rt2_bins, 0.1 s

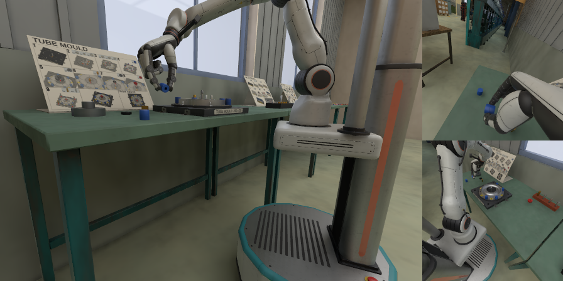R 546 337 923, -27 14 -95, 47 88 0, 10, tips 22 44 176, 22 87 178, 9 64 89, -14 61 79, -31 60 72. Base. Camera 161 920 888, 33 -92 -21, -94 -34 3

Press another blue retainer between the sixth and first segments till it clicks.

0 127 128 128 118 110 128 255 128 129 128 128 127 128 128 128 128 128 128 128 128 128 128 128 128 128
